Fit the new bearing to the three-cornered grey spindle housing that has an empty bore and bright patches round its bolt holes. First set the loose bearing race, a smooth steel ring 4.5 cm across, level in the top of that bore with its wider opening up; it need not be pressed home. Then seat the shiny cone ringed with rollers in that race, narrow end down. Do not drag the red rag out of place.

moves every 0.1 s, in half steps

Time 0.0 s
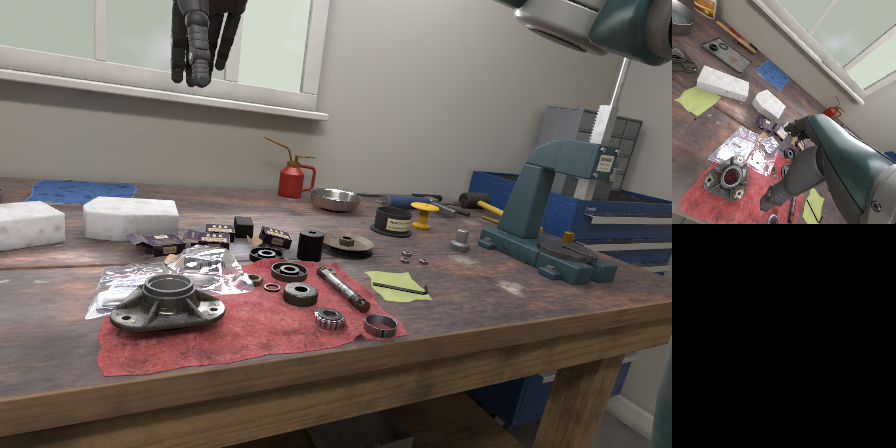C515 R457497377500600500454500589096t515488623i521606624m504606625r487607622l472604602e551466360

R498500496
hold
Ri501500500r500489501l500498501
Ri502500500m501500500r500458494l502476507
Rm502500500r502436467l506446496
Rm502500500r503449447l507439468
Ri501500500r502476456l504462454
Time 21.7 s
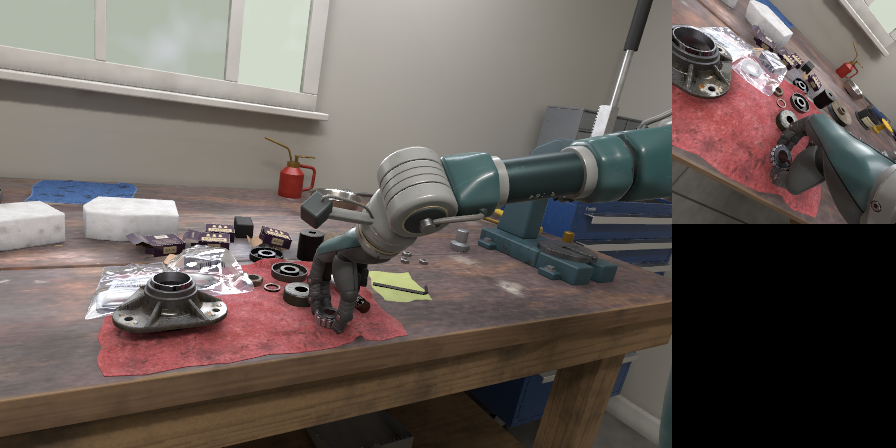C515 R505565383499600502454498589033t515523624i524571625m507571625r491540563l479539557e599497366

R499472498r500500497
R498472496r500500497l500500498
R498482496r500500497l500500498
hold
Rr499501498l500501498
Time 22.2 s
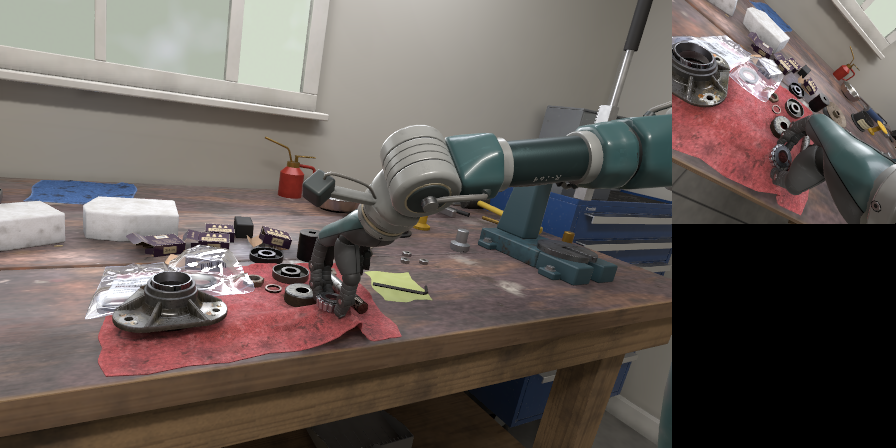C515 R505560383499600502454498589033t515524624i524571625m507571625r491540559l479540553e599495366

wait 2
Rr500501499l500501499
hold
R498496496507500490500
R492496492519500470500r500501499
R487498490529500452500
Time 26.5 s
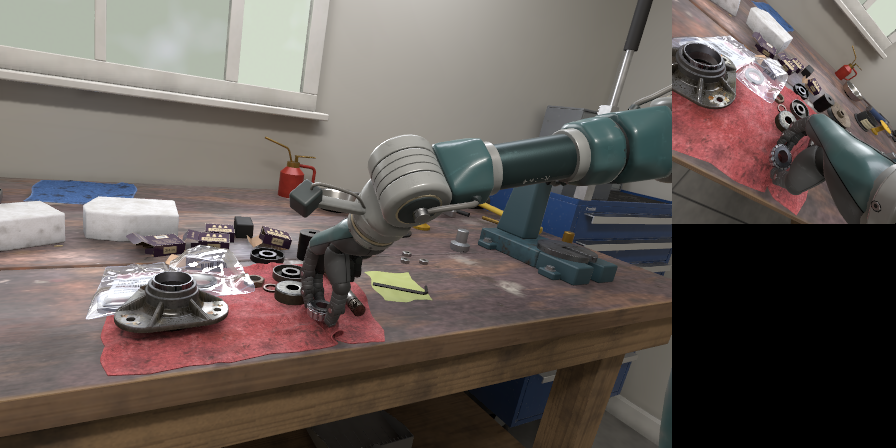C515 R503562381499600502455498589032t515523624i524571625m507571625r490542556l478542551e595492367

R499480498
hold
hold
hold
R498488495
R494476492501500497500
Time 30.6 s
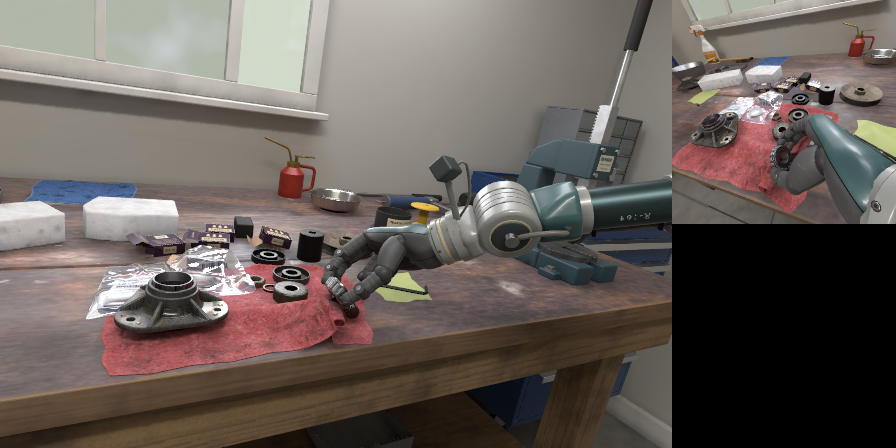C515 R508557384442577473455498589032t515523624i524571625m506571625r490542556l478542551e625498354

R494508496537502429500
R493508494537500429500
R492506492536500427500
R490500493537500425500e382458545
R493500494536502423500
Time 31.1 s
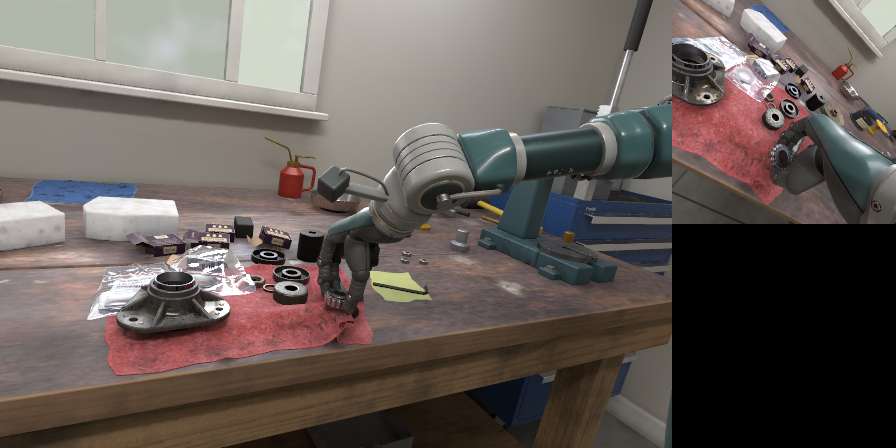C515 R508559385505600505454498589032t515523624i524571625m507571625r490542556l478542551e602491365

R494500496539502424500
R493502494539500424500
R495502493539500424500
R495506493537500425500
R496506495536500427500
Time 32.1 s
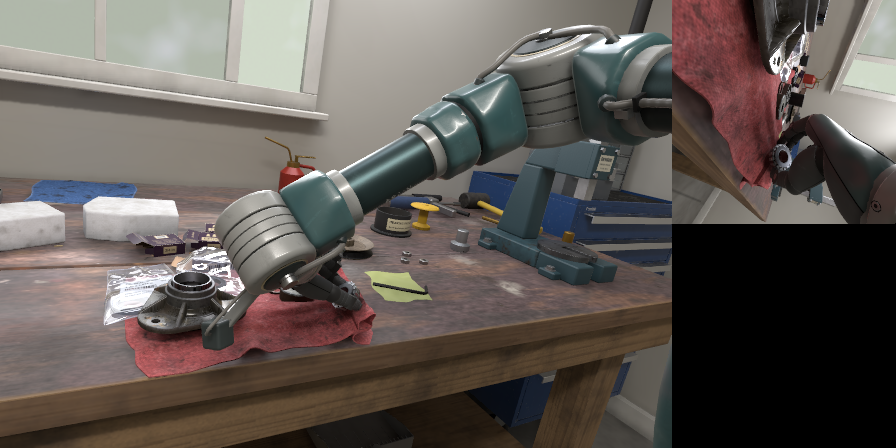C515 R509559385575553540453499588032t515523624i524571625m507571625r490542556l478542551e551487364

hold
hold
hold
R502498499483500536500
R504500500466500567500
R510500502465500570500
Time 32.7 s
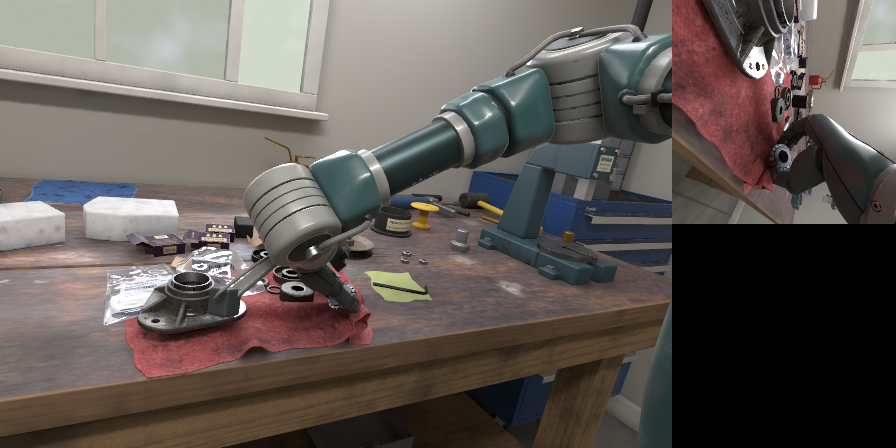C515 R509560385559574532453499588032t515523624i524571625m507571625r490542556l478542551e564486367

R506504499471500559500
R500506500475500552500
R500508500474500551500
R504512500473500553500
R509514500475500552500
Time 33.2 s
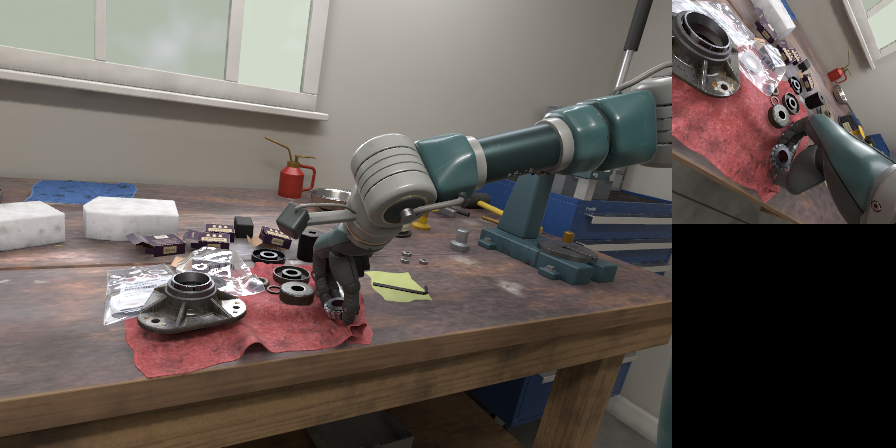C515 R508563385514599509454498589032t515523624i524571625m507571625r490542556l478542551e592490367

R506512499484500533500
R501510497
R495506498499500503500
hold
hold
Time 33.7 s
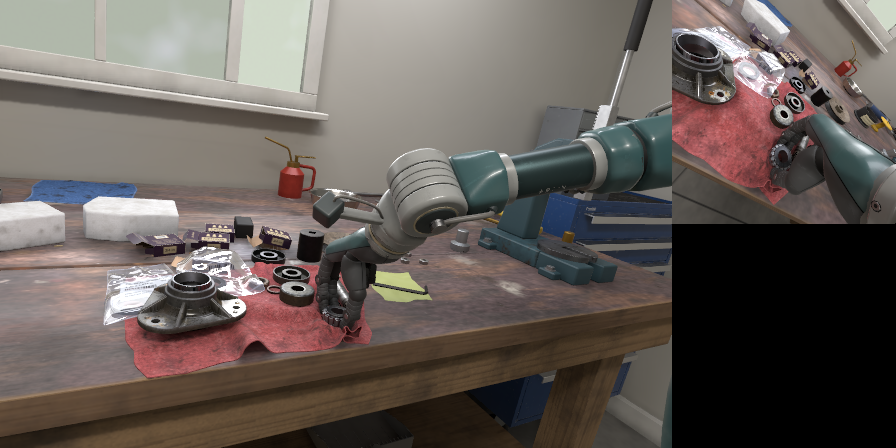C515 R508566385498600501454498589032t515523624i524571625m507571625r490542556l478542551e600493365

hold
hold
hold
R501500497
hold
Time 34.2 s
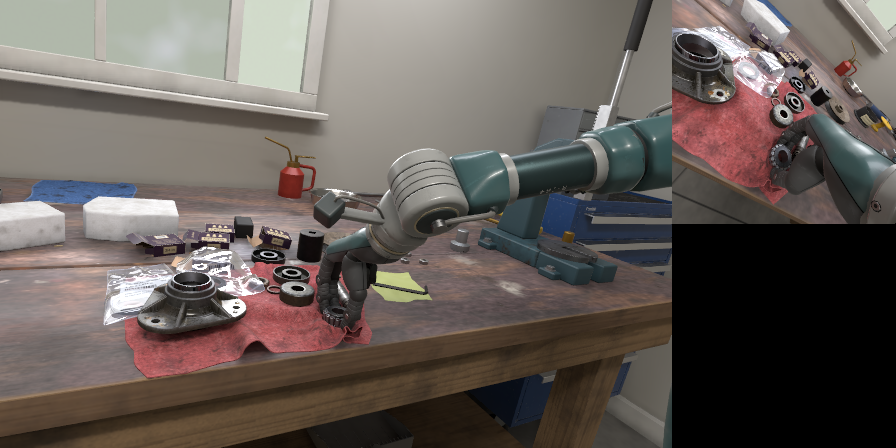C515 R508566385498600501454498589032t515523624i524571625m507571625r490542556l478542551e601493365

hold
hold
hold
R498502496502500499500
R498504496501500497500
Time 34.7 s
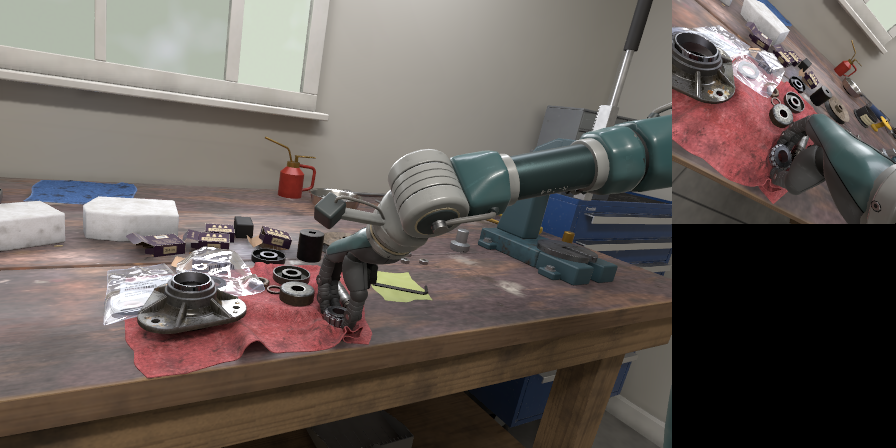C515 R508566385498600502454498589032t515523624i524571625m507571625r490542556l478542551e601493365

R498506496
hold
R498494496
R498480496
R496466495
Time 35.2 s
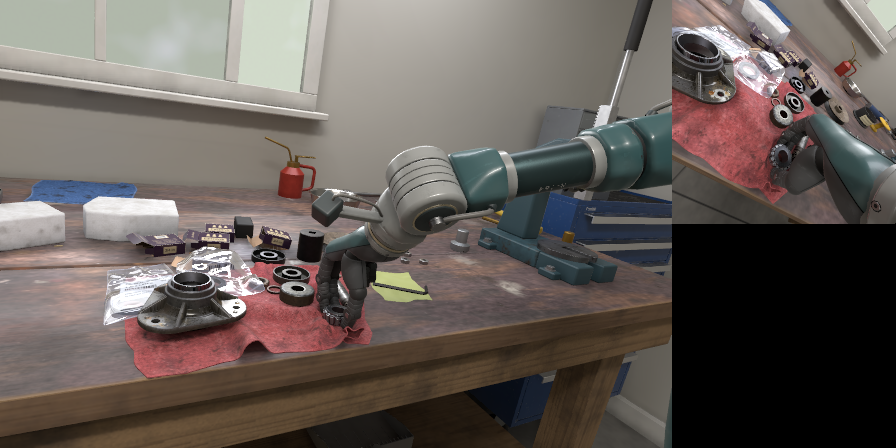C515 R508565385500600502454498589032t515523624i524571625m507571625r490542556l478542551e600492366

R492460492
R490466493
R490474493
R491478495
R494480496
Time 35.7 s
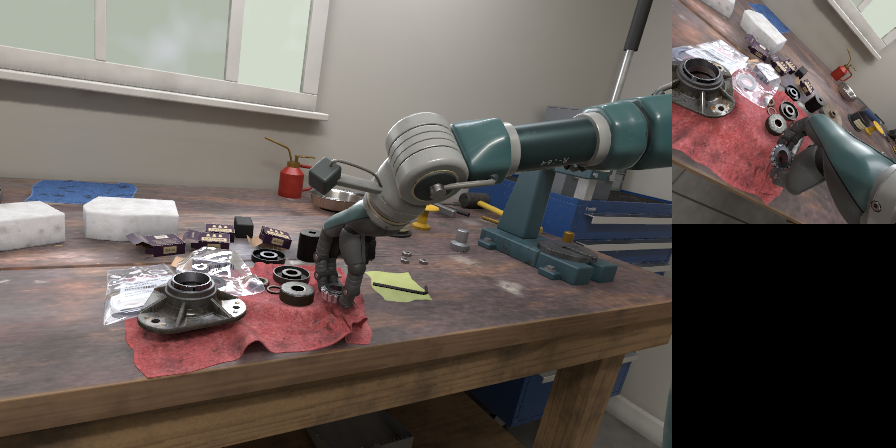C515 R506557383499600502454498589032t515523624i524571625m507571625r490542556l478542551e599489366

R497488497
hold
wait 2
R498498496
R492494492
R484492489
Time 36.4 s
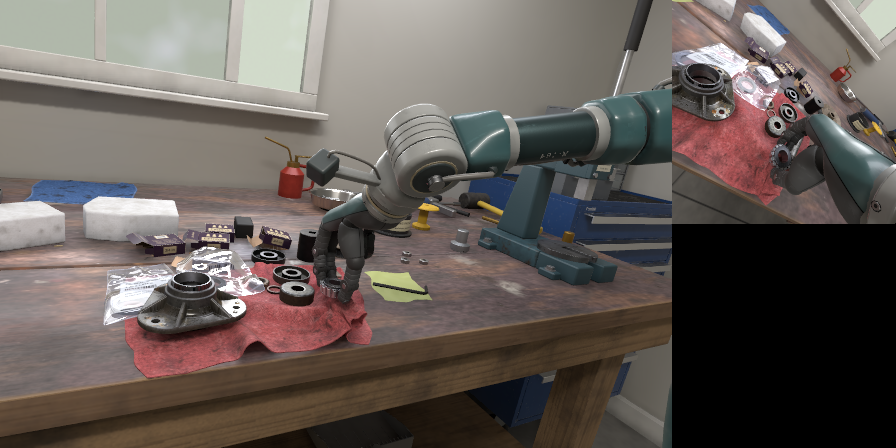C515 R505555383499600502454498589032t515523624i524571625m507571625r490542556l478542551e599488366

R479492487
R477492486
R484494489
hold
hold
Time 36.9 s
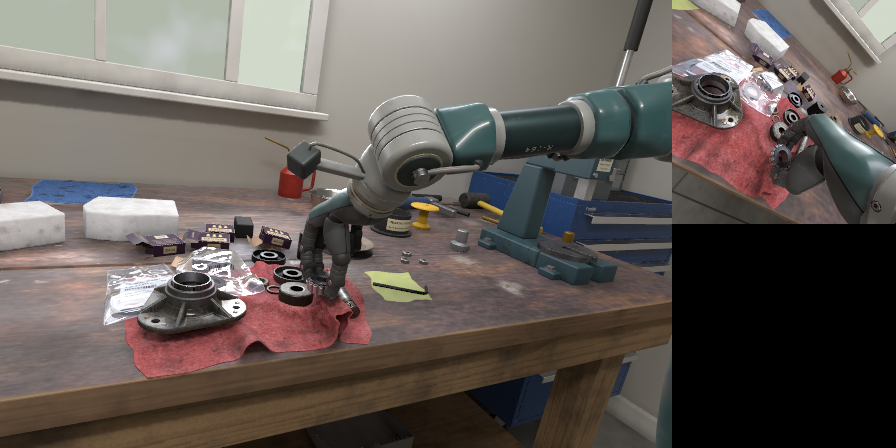C515 R501554381500600502454498589032t515524624i524571625m507571625r490542556l478542551e595487367

hold
hold
R498496496
hold
hold
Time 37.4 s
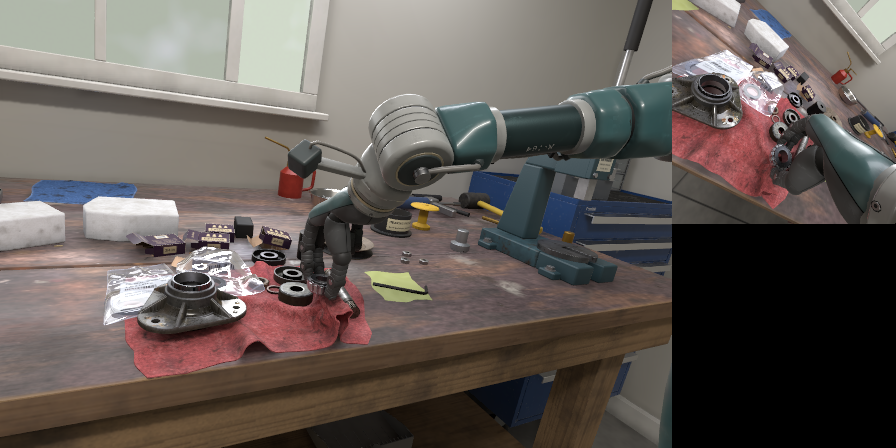C515 R501554381500600502454498589032t515524624i524571625m507571625r490542556l478542551e595487367

R498498496
hold
hold
R498512495501500502500t503529490i498484496m499484494r500501500
R497526493t504537485i498480494m499481492
R497536493m499480492
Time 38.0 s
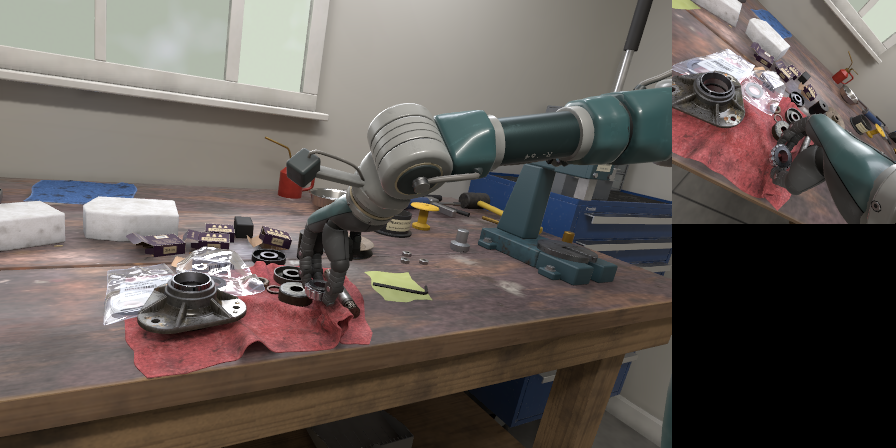C515 R501556380499600502454498589031t515524624i524570625m506570625r490543556l478542551e594489367

R496536495t504537485i498479494
R498534496
R500530496t504538484m500480492
R501522497i496478493m500479492r499501499l500500499
R499516498
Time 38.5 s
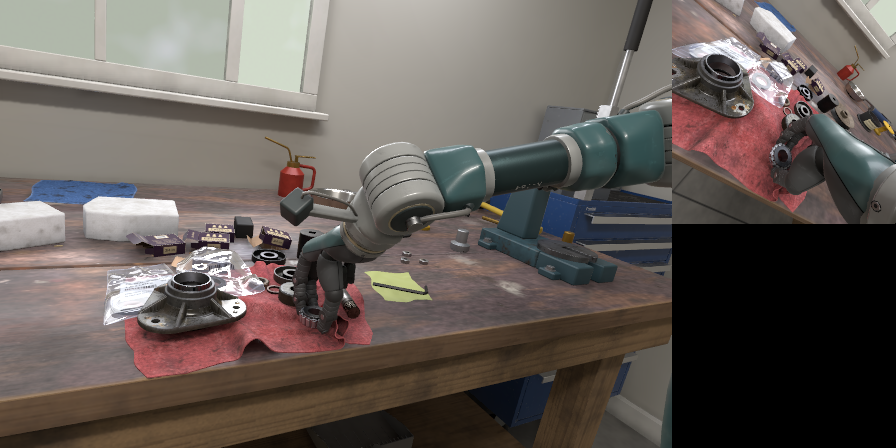C515 R501565380499600502454498589031t515524624i525570625m507570625r490543556l478542551e593494367

R499510498
R498506496
R500508496
hold
hold
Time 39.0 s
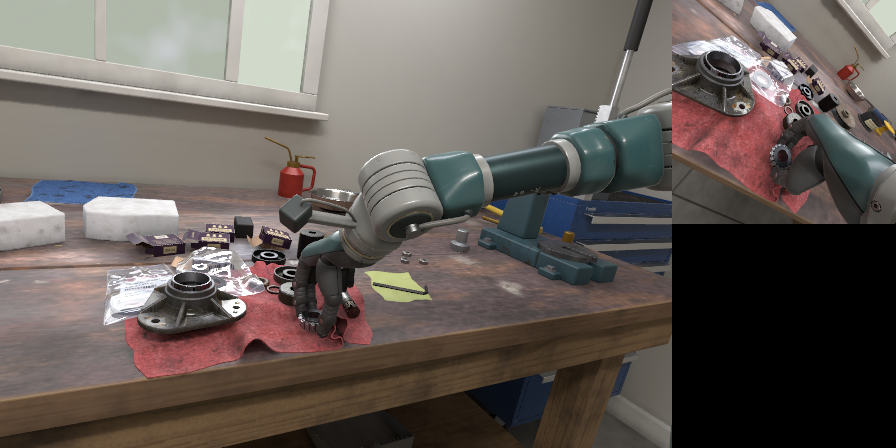C515 R501566380498600502454497589030t515524624i524570625m507570625r489543556l478542551e592495367

R500512496499500498500
R500514496
R501516497
R501518497
R504518498
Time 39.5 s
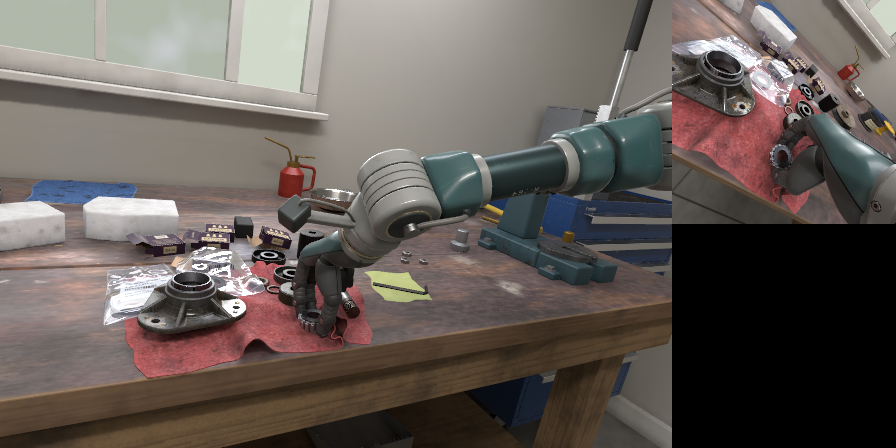C515 R500566380499600502454497589030t514524624i524569625m507569625r489543556l478542551e592495367

R508520499499500498500
R511520500
R513520501499500498500
R515520500
R516520502
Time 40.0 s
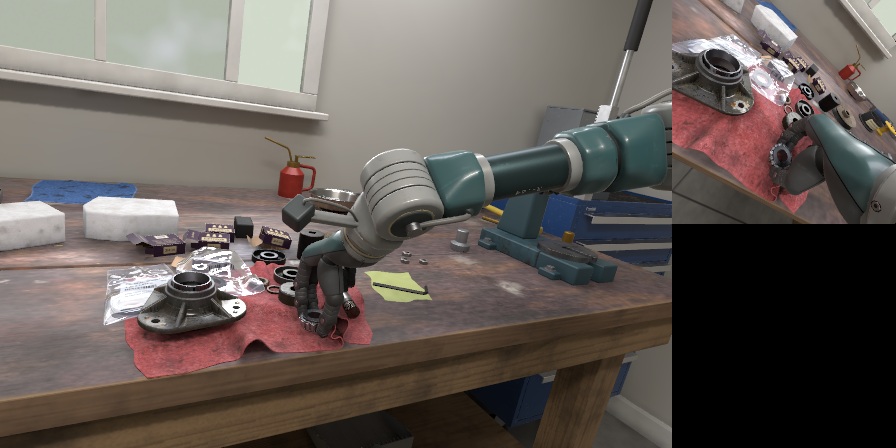C515 R501566381499600502454498589030t517524624i524570625m507569624r489543556l478542551e593495367

R516518502
R516518502
hold
hold
hold
R505514498
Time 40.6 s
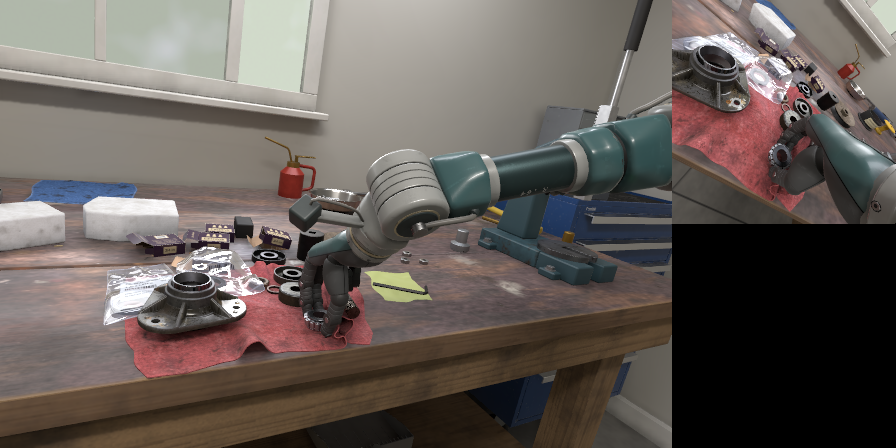C515 R503566381499600502454498589030t518524624i524570625m507568624r489543556l478542551e595495367

R503510497
R500504496
R498496496
R497486497
R496476495
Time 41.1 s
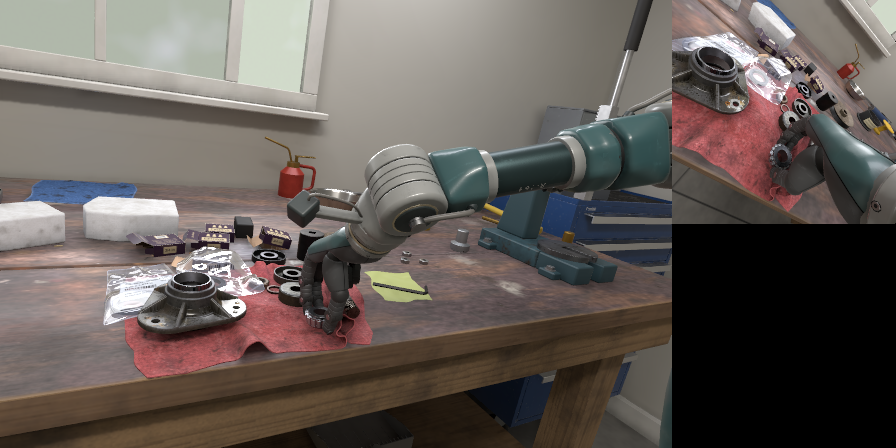C515 R503565381500600501454499589030t516524624i524570625m507569625r489543556l478542551e594494367

R493468494
R494464496
R495462498
R497462497t503538485i497479494m499481493
R498468496
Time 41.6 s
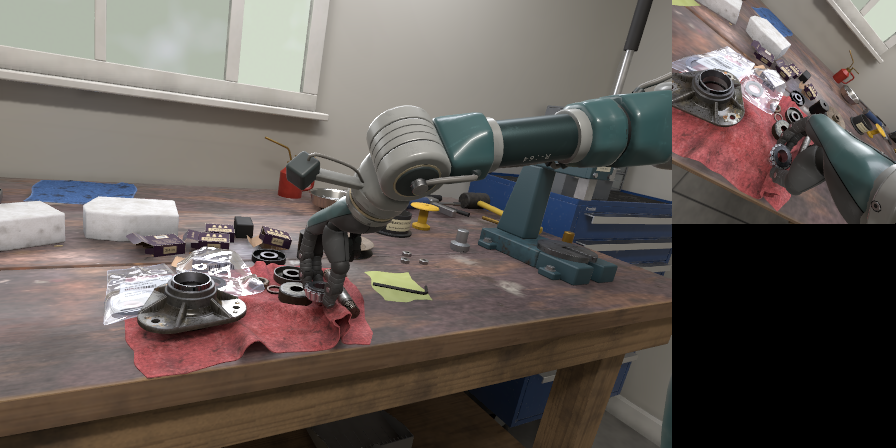C515 R501555381500600502454498589031t516524624i524570625m507569625r489543556l478542551e594489367

R498478496
R498488496t503537486
Rt504535487i497480494m498481493
hold
Rt504533489i498482495m499483494
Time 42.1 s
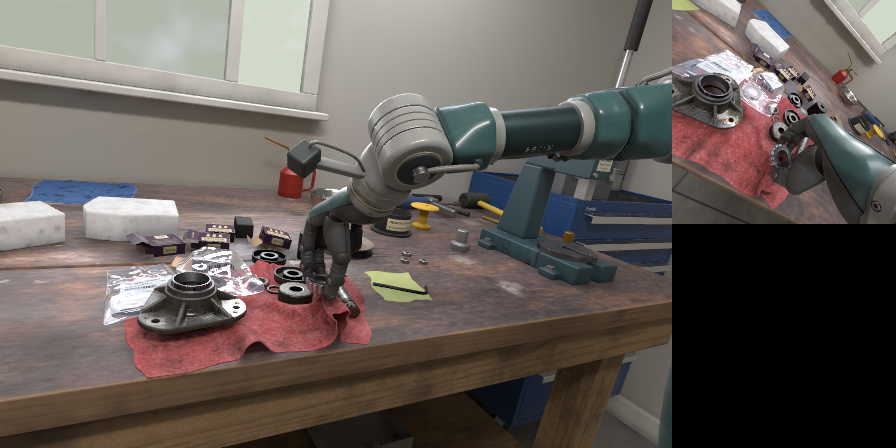C515 R501554381500600502454498589030t515524624i524570626m505569626r489543556l478542551e595488367

hold
Rt503532489
R498504496t503531490i497483495m500484494
R498516496500502500500t502529490m500485494
R500526496t503530490
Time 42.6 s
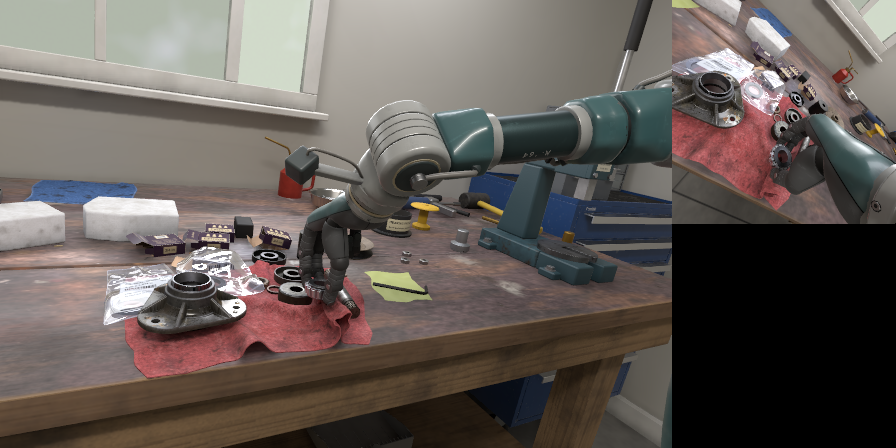C515 R501556381500600501455499589031t515524624i524570626m506569626r489543556l478542551e594489367

R500532496t503531489
R500534496t503534488i497481494m500483493e498512501
R500532496
R498524496t504535487m500482493
R498520496
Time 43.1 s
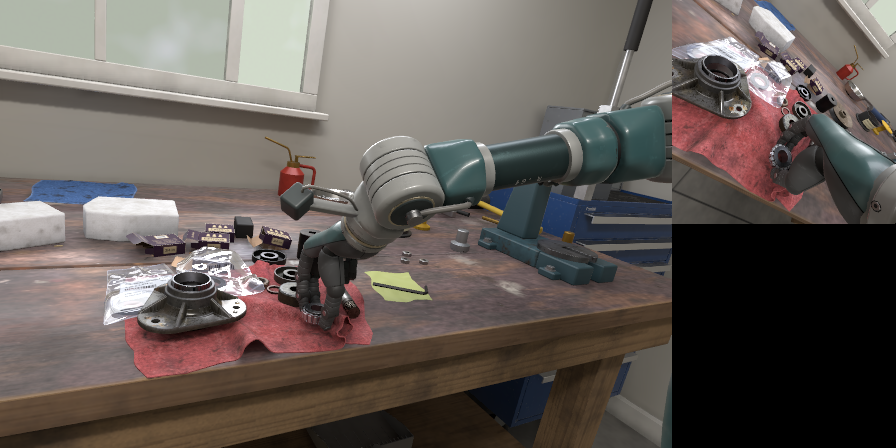C515 R501564380500600501455499589031t515524624i524569626m506569626r489543556l478542551e593493367

R499514498
R499510498
R498506496t503532489i498483495m499484494r500499501l500500501
Rt501517496i499492498m499493497r501498503
Rt500500499i499503499m500504499r500499505l501498505
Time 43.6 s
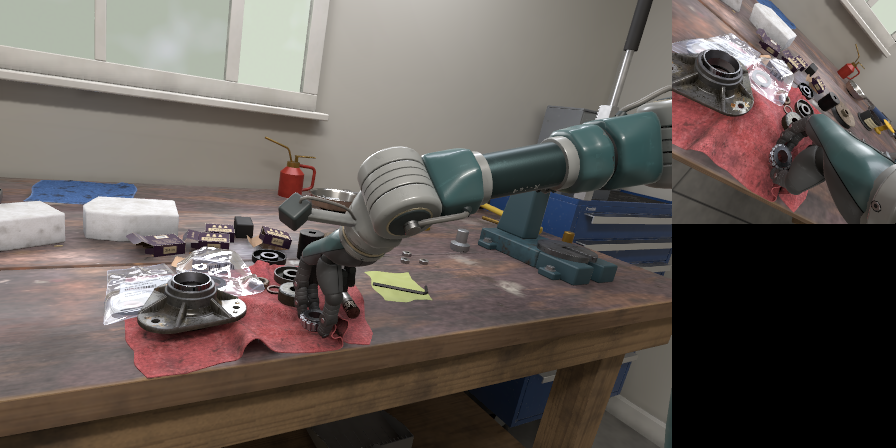C515 R501566380500600502455498589032t515523624i524570626m506569625r490542558l478541552e592494367

Rt500494500i499507500m501508500r500498506l501498508
Rt500493500i499507500m501508500r500499504
Rt500493500i500506500m501507501r500500502
Rt500494500i500502500m500506501r500500502
Rt500498500i500499500r500500502
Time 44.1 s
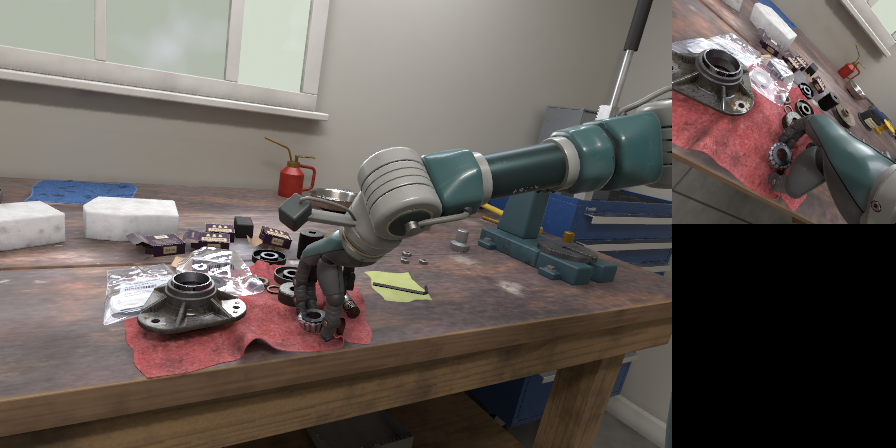C515 R501566380500600502455498589048t515515624i523578625m507577625r490541563l478539559e592494367

R499494498t500501500r500500502
R499486498i501500500m500502500r500499502
R499478498500508500500t501507500i500498500m500497500r500500501
R501474497498524501500t501511499i500496500m500493499r500500497l501500497
R499472498496534502500t501513498i499494499m500492498r500500497
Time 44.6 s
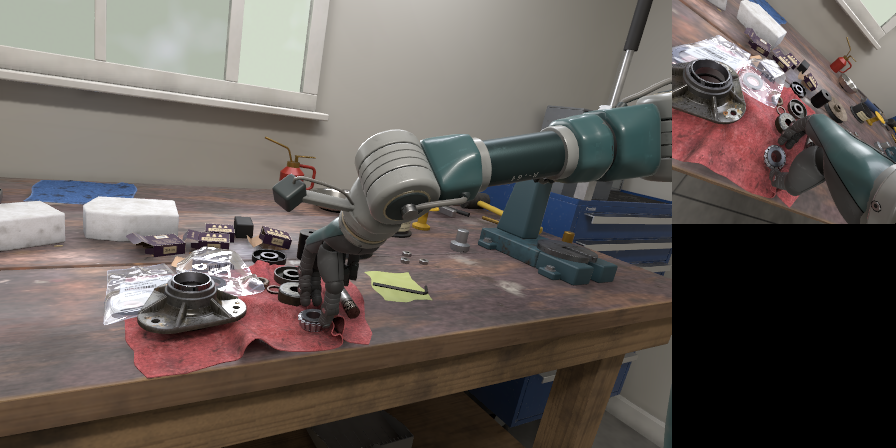C515 R501562380499600500465499594036t516523624i523574625m506575625r490541564l479540558e591493367

R500474500496538502500t499496500i500501500m500501500r500500501l500500501
R500478500496538502500m500503501r500500502l500500502
R501488497496536500500r500500502
R501494497496536500500i500502500r500500501
R499498498496538502500r500500501
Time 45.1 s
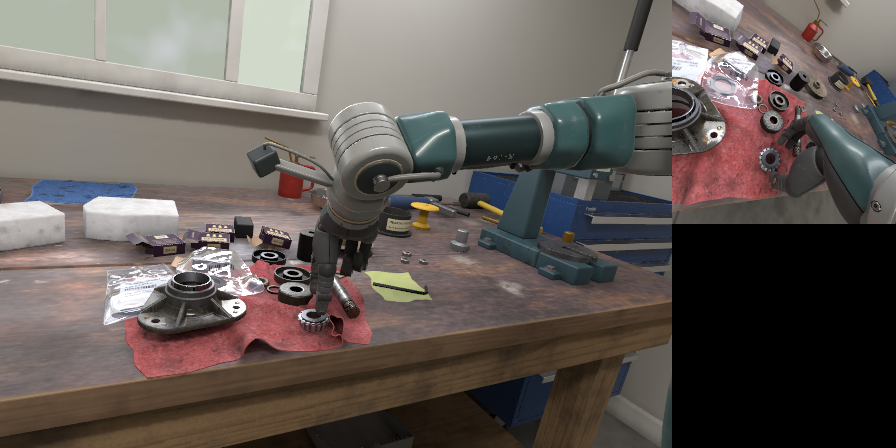C515 R502558380497600497500503600044t514517624i524576625m506576625r490540565l479540559e585492368

R500498500495538502500
R502500499494538501500
R502500499496538500500
R501498497496536502500
R501498497496536502500
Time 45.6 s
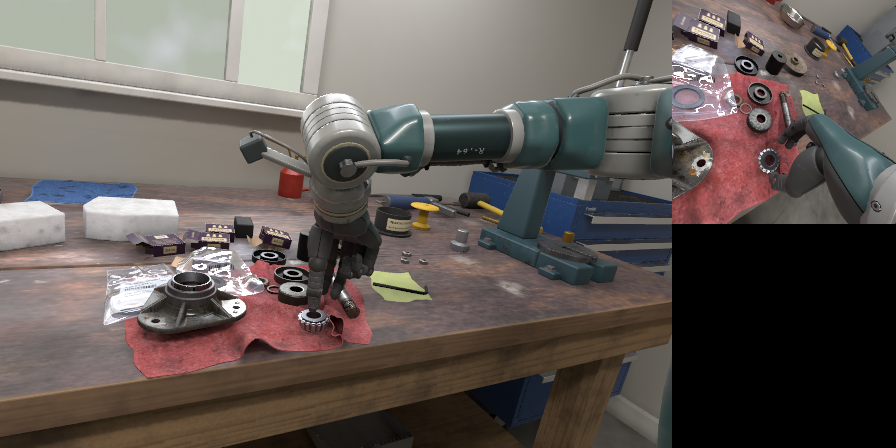C515 R502558381494600493535509593044t514517624i523577625m506576625r490540566l479540559e578494368

R501500497496536502500
R499500498496538502500
R499500498496538500500e478500499
R501498497496536500500e476484500
R502498499496536502500e478466501
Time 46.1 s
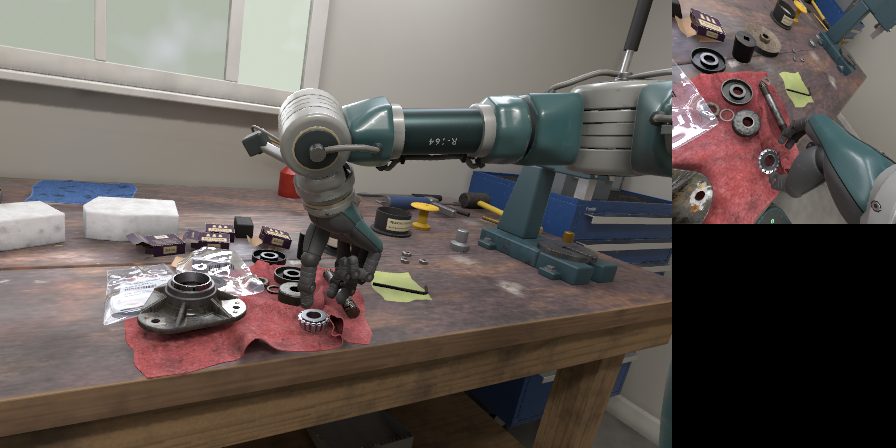C515 R502558381490599492565513575044t514517624i523577625m506576625r490540566l479540559e572494368

R502498499496538502500e476464500
R502498499496538502500e478470499
R501498497495536502500
R501500497495536502500
R501500497496528500500
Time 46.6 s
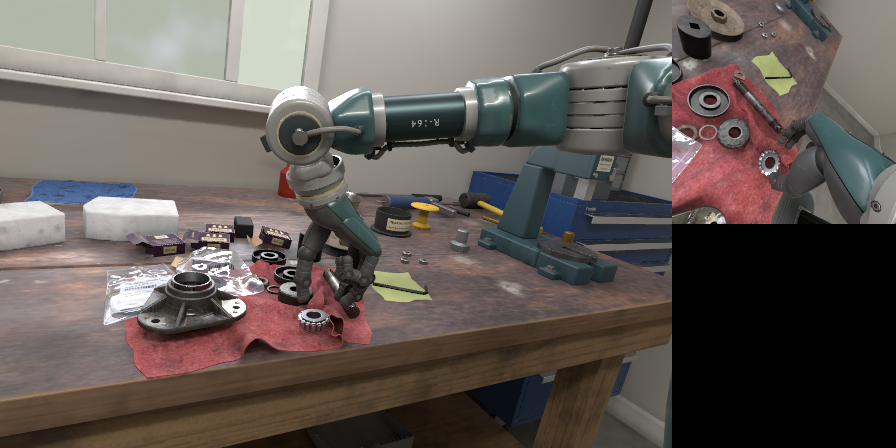C515 R503558381485599492586517547044t514517624i523577625m506576625r490540566l479540559e568489368

R499498498497514499500
hold
hold
R501500497504498498500t501503500i500498500m500497500
R502500499t501508500i500492500m500491500
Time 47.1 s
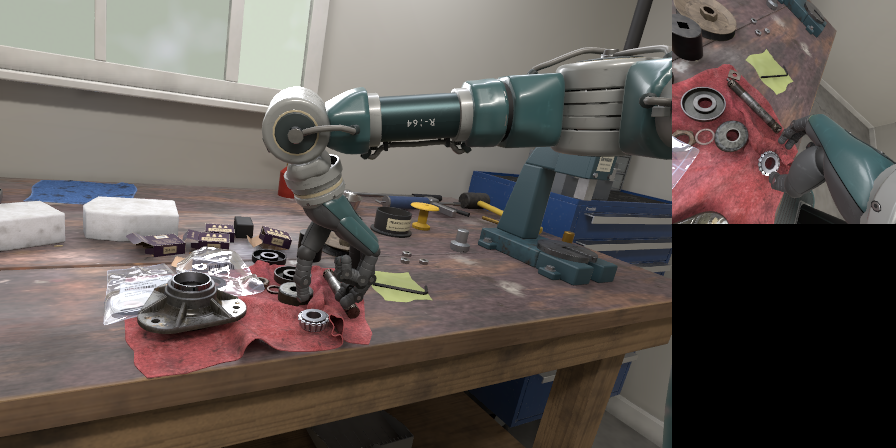C515 R503558381486599493588516545042t515518624i523576625m506575625r490540566l479540559e567490368

R500502500504498498500t500512500i500488500m500488500
R501504502t500511500i500489500m500493500
R503506501t500502500i500495500m500494500
R503506501t500502500i500497500
R502506499m500498499
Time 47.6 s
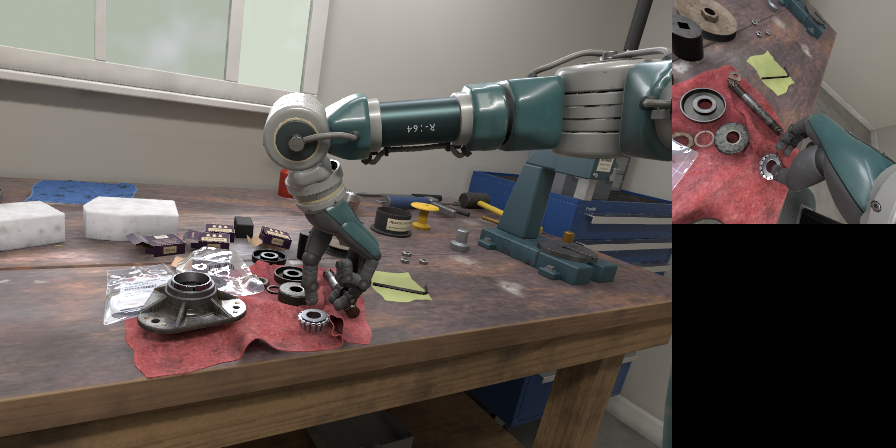C515 R503559382486599494588515546020t515528624i523564625m506563626r490540566l479540559e567490368

R502508499t501513497i499493498m500494497r500500498l500500499
R500508500t500502500i500499500m499500500r500500501l500499501
R500504500t501506498i500496499m500496499r500500499l501500500
Rt499495502i501503501m500503502r500500501l501500501
hold
Rm500503501
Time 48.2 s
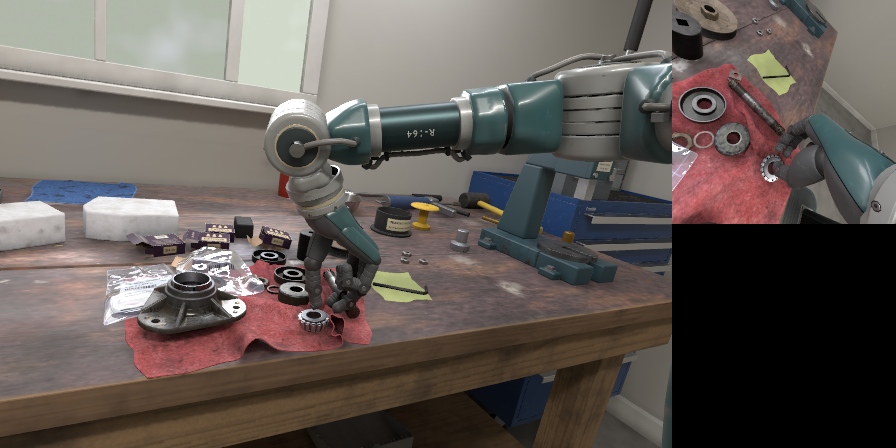C515 R504561383486599494588515546015t515532624i524562625m506562625r490540566l479539559e567491368

Rt500499500
hold
R498502496501500497500
R498504495504502489500
R499506494505502487500
R498508496
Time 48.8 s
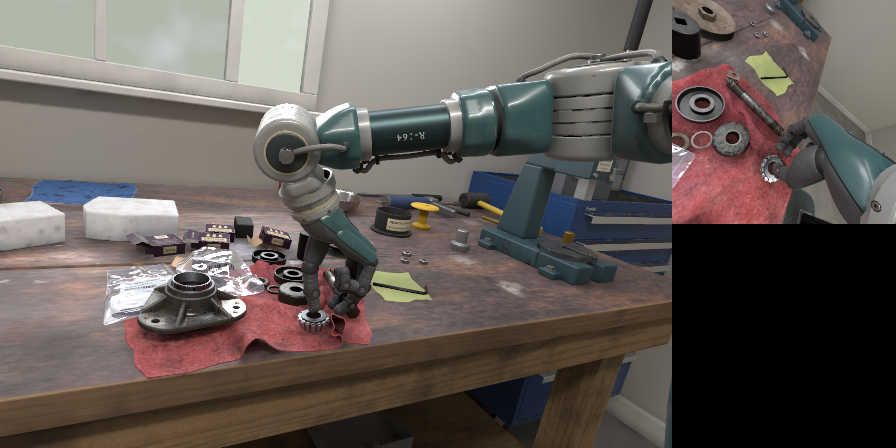C515 R504562382492600496589509545017t515531624i524563625m506563625r490540566l479539560e564491367

R499510498
R501510497
R500508496e487478499
R498508496502500499500
R497504497
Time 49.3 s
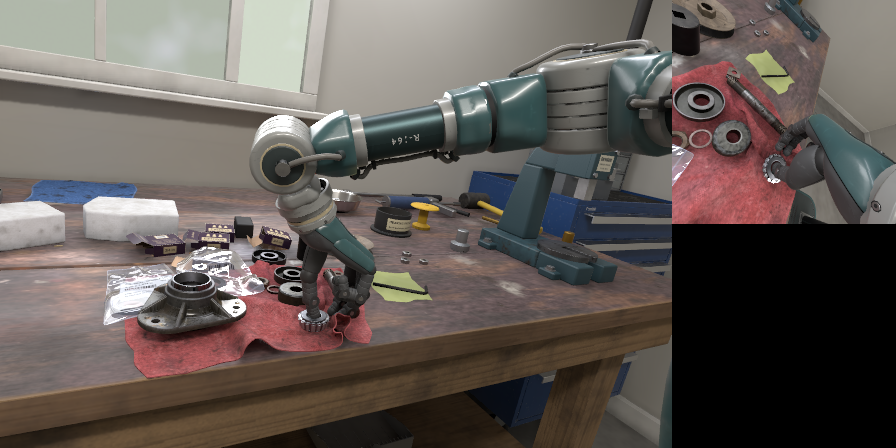C515 R504565382493600497589508545017t515531624i524563625m506563625r490540566l479539560e562489367

R499506498
R502506499
R501506497
R498506496
R498508496
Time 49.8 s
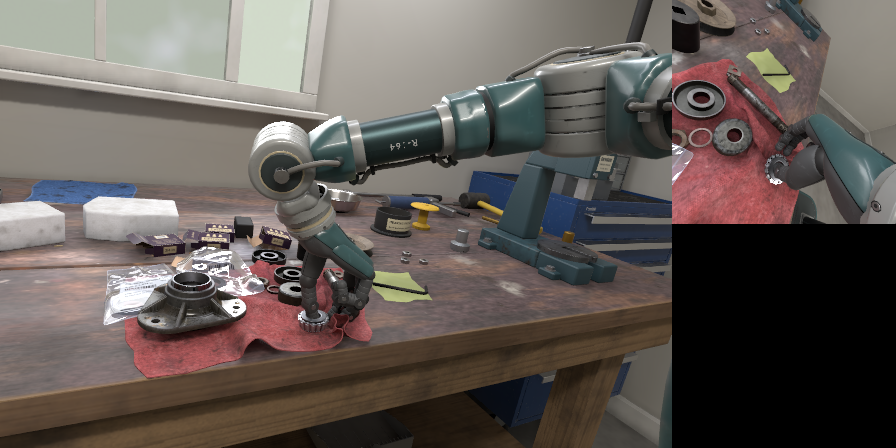C515 R504566382493600497589508545017t515531624i524563625m506563625r490540566l479539560e562490367

R499498498
R498498496
hold
hold
hold
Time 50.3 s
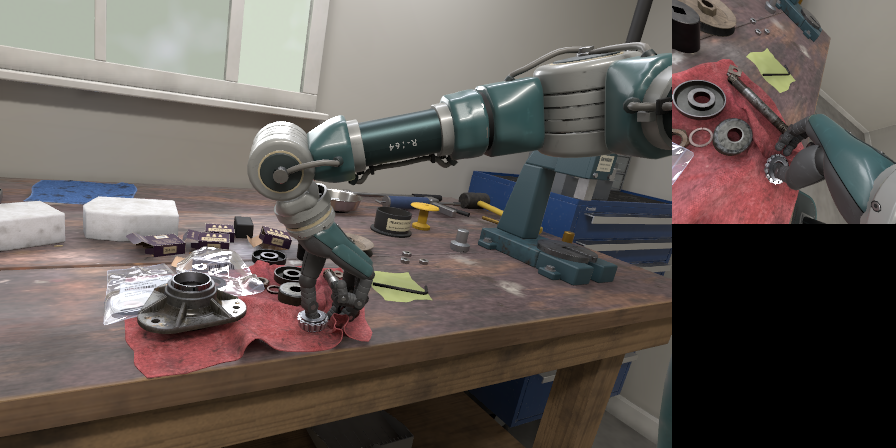C515 R504566382493600497589508545017t515531624i524563625m506563625r490540566l479539560e562490367

hold
R501504497
R501510497500498500500
R500514496
R498516496m500501501
R498520496
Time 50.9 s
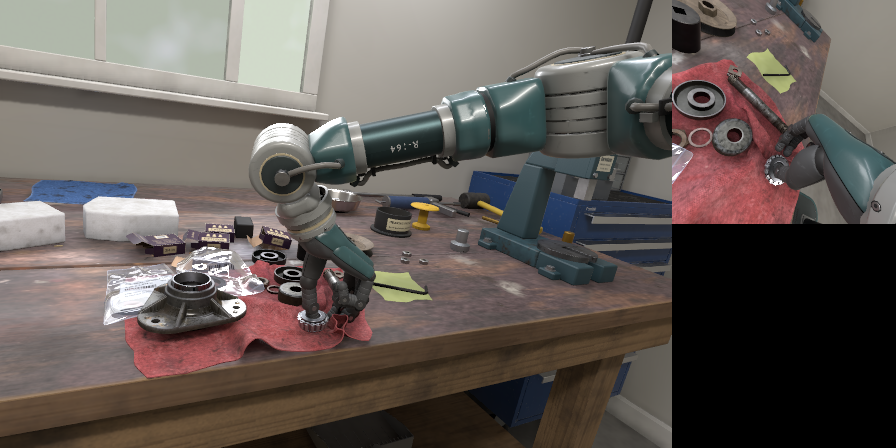C515 R504566382493600497589507546015t515531624i524562625m506561624r490540566l479539560e562490367

Rt500498500i500504501m500504501
R495520493i500505501m500506502
Rt500497500i500507501m500508502
R494520492i500508502m500509503
R492520492t500497500i500509502m501510502
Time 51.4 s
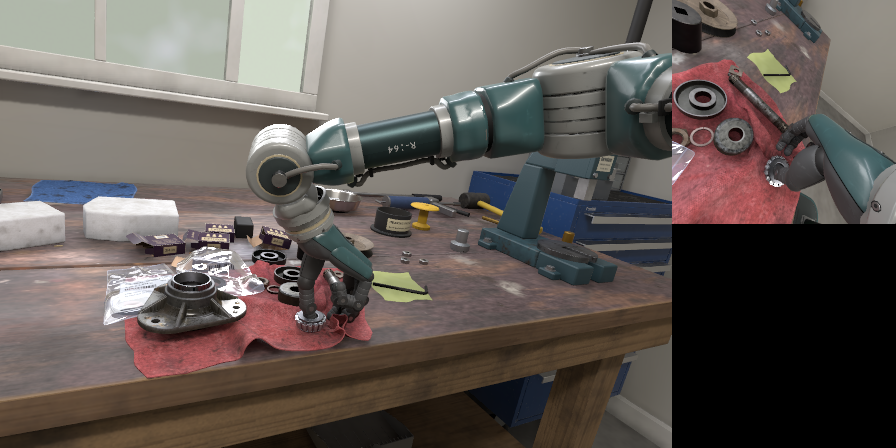C515 R503567382494600498589507546021t515528624i523564624m506564624r490540566l479539560e561490366

R492520492t500497500i500510502m501510503
R494520492t500497500i501510501m501510502
R494522492t501496500i501510501m501510502
Rm500510502
R498522495496500502500i501508502
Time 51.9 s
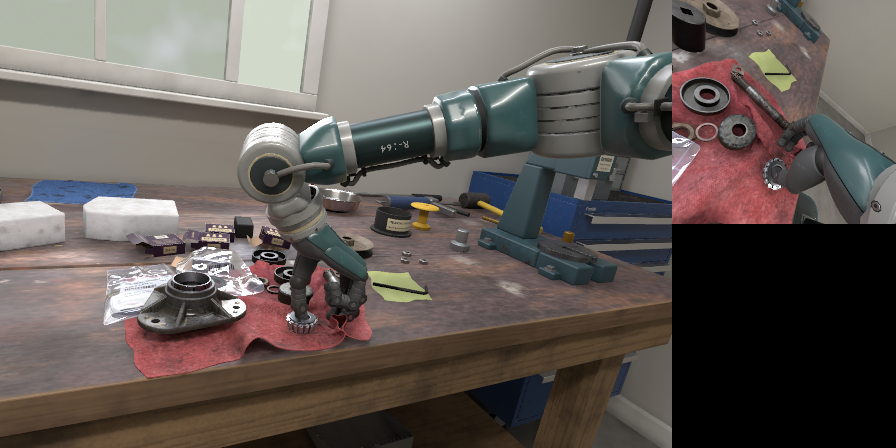C515 R502566381494600498589506546032t515524624i523571625m506571624r490540566l479539560e559490366

Ri501506502m500507503
hold
hold
R500522496t500498500i501507501m501507502
R498522495t500496500i501509501m501510502
R497522493i501509501
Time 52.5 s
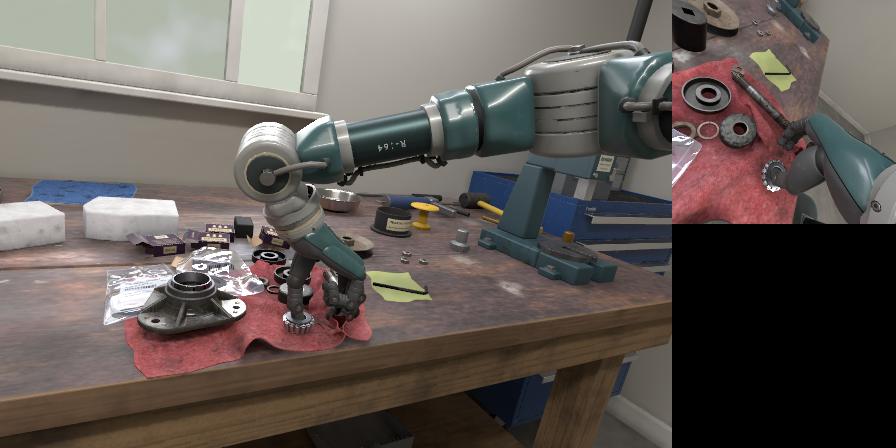C515 R501566381494600498589506546038t515521624i523574625m507574625r490540566l479539560e558491366

R497522493t500496500i501510501m500510502
R498522495i501510501m500510503
R498522495t500496500i501510500m500511502
R498524495i501510500
R498524495
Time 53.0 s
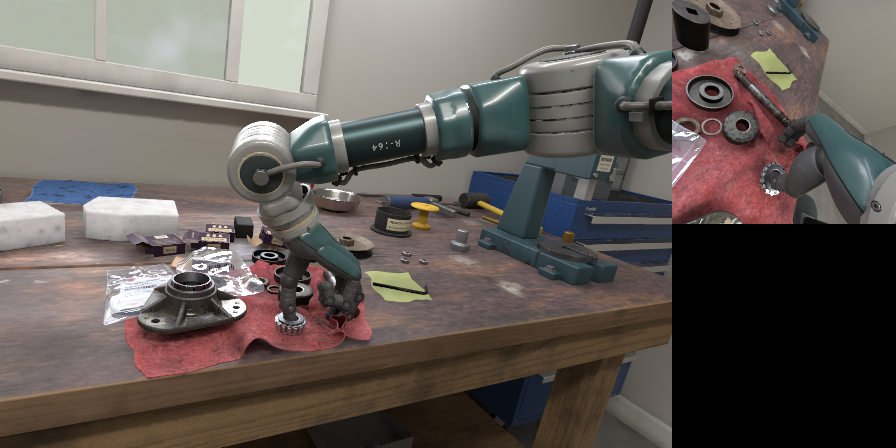C515 R500566380495600498589506546048t515517624i524580625m506580625r490540566l479539560e557491366

R500522496
R503518497i501506501
R503510497i501505501
R505502498i501504501m500505503
R506496499i501502500m500504502
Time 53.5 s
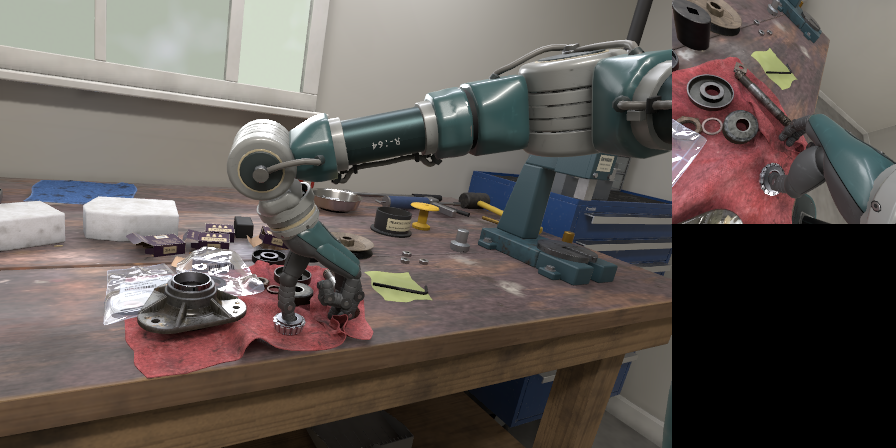C515 R500566380494600497589506546052t515516624i524584626m507582626r490540566l479539560e557490366

R505490498i501500500m500502501
R503482497i500496500m500501501
R498474496t500502500i499501499m500498499
R490474493502500499500t500511499i499497499m500492497r500500498l500500499e485470496
R483478490502500495500t501515498i499495499m500490497l500500498e470470491
